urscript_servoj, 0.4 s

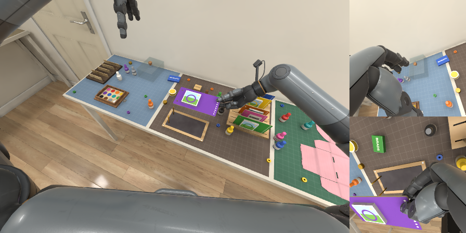R joints 24 65 -24 109 109 -75 105, 510 -161 206, -20 97 -15, 18 -11 -98, 0, tips 17 42 122, 24 56 124, 6 54 124, -14 42 57. L joints 74 71 -38 120 76 -97 61, 553 169 475, 0 0 -100, -100 0 0, 96, tips 17 13 122, 29 -106 123, 6 -107 125, -18 -107 121. Torso joints 699. Base. Head 4 56. Camera 121 5 642, 56 4 -83, 7 -100 0
servoj([0.4219, 1.1328, -0.4125, 1.8939, 1.9037, -1.3162, 1.8351]) # right
rq_move(255) # right
set_thumb([0.017, 0.042, 0.122]) # right
set_index([0.024, 0.056, 0.124]) # right
set_middle([0.006, 0.054, 0.124]) # right
set_ring([-0.014, 0.042, 0.057]) # right
servoj([1.2973, 1.2408, -0.6590, 2.0971, 1.3199, -1.6898, 1.0667]) # left
rq_move(0) # left
set_thumb([0.017, 0.013, 0.122]) # left
set_index([0.029, -0.106, 0.123]) # left
set_middle([0.006, -0.107, 0.125]) # left
set_ring([-0.018, -0.107, 0.121]) # left
set_torso([0.699])
set_base([0.000, 0.000, 0.0000])
set_head([0.0679, 0.9767])

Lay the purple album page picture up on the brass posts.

servoj([0.4530, 0.9570, -0.5570, 1.7479, 1.8841, -1.3257, 1.8644]) # right
set_thumb([0.022, 0.071, 0.107]) # right
set_index([0.023, 0.038, 0.117]) # right
set_middle([0.006, 0.039, 0.116]) # right
set_ring([-0.013, 0.042, 0.057]) # right
servoj([1.2969, 1.2413, -0.6581, 2.0981, 1.3209, -1.6896, 1.0676]) # left
